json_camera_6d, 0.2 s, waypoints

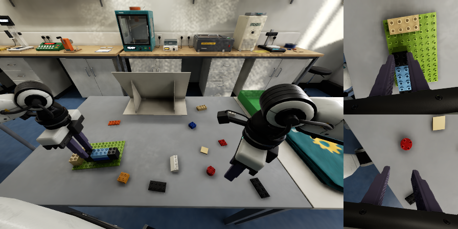R 196 178 372, 0 75 66, 61 -53 59, 45. L -343 147 458, 0 75 66, -10 -66 75, 25. Base. Head 16 41. Camera 495, 0 -75 -66
{"right": {"position": [0.196, 0.178, 0.372], "rotation": [-0.790, -0.407, 0.459, 0.613, -0.525, 0.590], "gripper": 0.045}, "left": {"position": [-0.343, 0.147, 0.458], "rotation": [-0.995, 0.061, -0.074, -0.096, -0.659, 0.746], "gripper": 0.025}, "base": [0.000, 0.000, 0.000], "head": [0.278, 0.720]}

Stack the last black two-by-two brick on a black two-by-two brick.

{"right": {"position": [0.197, 0.178, 0.372], "rotation": [-0.792, -0.407, 0.456, 0.611, -0.522, 0.596], "gripper": 0.045}, "left": {"position": [-0.343, 0.147, 0.458], "rotation": [-0.995, 0.063, -0.072, -0.096, -0.652, 0.752], "gripper": 0.043}, "base": [0.000, 0.000, 0.000], "head": [0.277, 0.720]}
